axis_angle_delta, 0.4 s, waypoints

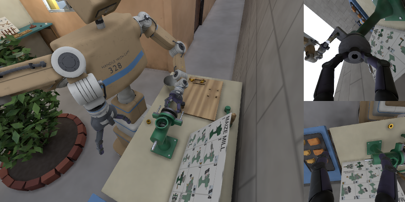R 329 -319 298, 0 0 -100, 0 100 0, 126, tips 0 -74 146, 0 74 147. L 389 -28 165, 24 -97 8, 70 11 -71, 24, tips 0 22 146, 0 -19 146. Base. Camera 656 -426 754, -48 50 -72, 81 58 -14

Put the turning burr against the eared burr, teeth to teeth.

right position: 0.0 0.0 0.0; thumb: 0.0 0.0 0.0; index: 0.0 0.0 0.0
left position: 0.2 -1.8 0.1; rotation: -0.17 0.11 0.98 0.4; gripper: 0.9; thumb: 0.0 -2.4 -1.1; index: 0.0 3.3 -1.6
base: 0.0 0.0 0.0
